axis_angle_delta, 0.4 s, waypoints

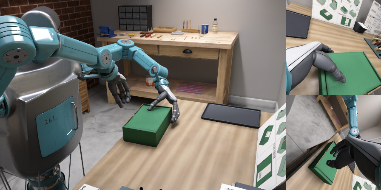R 388 118 151, 24 -2 -97, -14 99 -5, 24, tips 15 27 124, 21 67 125, 4 67 125. L 491 255 52, -12 -84 -54, -94 -8 33, 93, tips 15 8 123, 21 -100 125, 4 -100 126. Base. Camera 860 -633 563, -42 82 -40, 90 44 -4

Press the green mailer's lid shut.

right position: 7.5 -4.0 0.8; rotation: -0.50 -0.58 0.64 31.1; gripper: 3.0; thumb: 0.0 -0.3 0.0; index: 0.0 0.3 0.0; middle: 0.0 0.3 0.0
left position: 1.9 0.2 -0.2; rotation: 0.44 -0.90 -0.08 0.6; gripper: 9.5; thumb: -0.5 0.2 -0.2; index: 0.0 0.0 0.0; middle: 0.0 0.0 0.0
base: 0.0 0.0 0.0
